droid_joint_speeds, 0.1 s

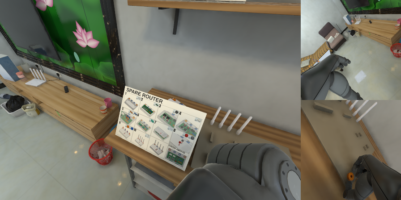R joints -53 -13 94 91 85 -60 -70, -274 -545 5, -13 -13 -98, 70 -71 0, 19, tips 17 23 106, 17 70 107, 6 44 74, -10 40 66, -21 39 59. L joints 54 111 -18 125 101 -81 36, 295 420 425, 0 0 -100, -98 -17 0, 96, tips 15 12 123, 21 -106 124, 4 -106 125, -13 -107 122, -28 -104 102. Torso joints 319. Base. Head -39 40. Camera 62 -52 639, 58 -49 -66, -63 -77 1

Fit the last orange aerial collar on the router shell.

[0.09, 0.03, 0.14, 0.00, -0.15, -0.20, 0.08, 0.80, 0.000, 0.000, 0.000, 0.000, 0.000, 0.000, 0.000, 0.000, 0.000, 0.000, 0.000, 0.000, 0.000, 0.000, 0.000, -0.02, -0.01, 0.05, -0.02, 0.01, -0.03, 0.00, 0.00, 0.000, 0.000, 0.000, 0.000, 0.000, 0.000, 0.000, 0.000, 0.000, 0.000, 0.000, 0.000, 0.000, 0.000, 0.000, -0.008, 0.000, 0.000, 0.00, 0.00, 0.00]
